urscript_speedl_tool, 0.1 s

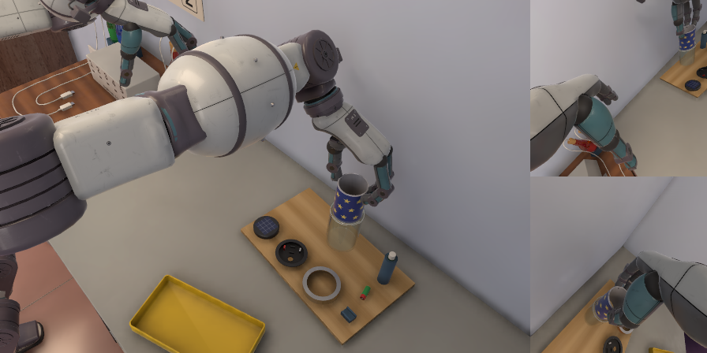R 164 614 550, 0 100 0, 79 0 -61, 50, tips 22 21 153, 30 92 154, 6 92 154. L -222 534 790, 0 100 0, -92 0 -39, 119, tips 21 14 152, 30 -130 154, 6 -130 154. Camera 809, 0 74 68, 100 0 0

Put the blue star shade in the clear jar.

speedl(in_tool([-0.001, 0.000, 0.000, 0.00, 0.00, 0.00]), a=5) # right
rq_move(179) # right
set_thumb([-0.010, -0.009, 0.001]) # right
set_index([0.000, 0.000, 0.000]) # right
set_middle([0.000, 0.000, 0.000]) # right
speedl(in_tool([0.000, 0.000, 0.000, 0.00, 0.00, 0.00]), a=5) # left
rq_move(0) # left
set_thumb([0.000, 0.000, 0.000]) # left
set_index([0.000, 0.000, 0.000]) # left
set_middle([0.000, 0.000, 0.000]) # left
